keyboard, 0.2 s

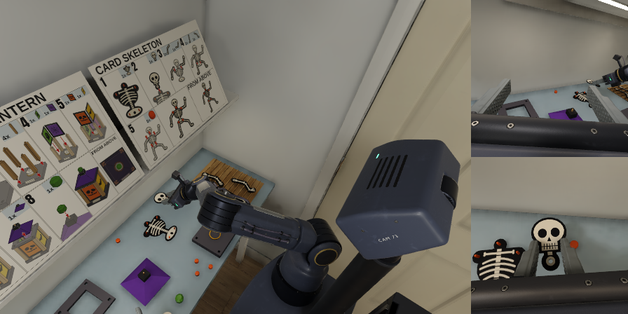R -188 988 724, -68 69 25, 34 0 94, 31. L -215 807 203, -52 7 85, 85 -6 52, 110. Base. Camera 1053, 7 70 71, 100 -10 0

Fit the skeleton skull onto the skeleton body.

R> a4 f1 s4 x31
